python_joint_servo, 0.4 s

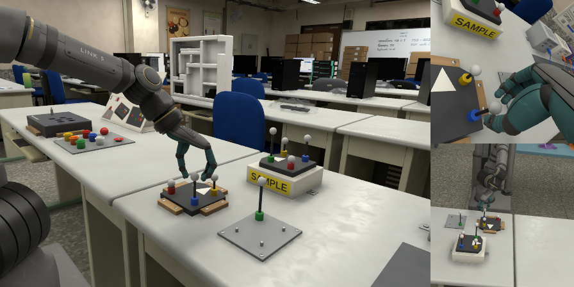R joints 52 -21 61 123 -17 48 67, 416 23 86, -1 0 -100, 68 -73 -1, 27, tips 12 19 104, 18 58 105, 3 59 105. Torso joints 327. Base. Camera 34 -434 326, 67 69 -28, 72 -69 2
arm.servo_j([0.902, -0.363, 1.060, 2.148, -0.294, 0.840, 1.171])
arm.gripper.move(0.027)
arm.move_thumb(0.012, 0.019, 0.104)
arm.move_index(0.018, 0.058, 0.105)
arm.move_middle(0.003, 0.059, 0.105)
torso.move(0.327)
base.move(0.000, 0.000, 0.000)

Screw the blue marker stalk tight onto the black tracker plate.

arm.servo_j([0.149, -0.309, 0.125, 2.285, 0.224, 0.533, -0.278])
arm.move_index(0.017, 0.058, 0.105)
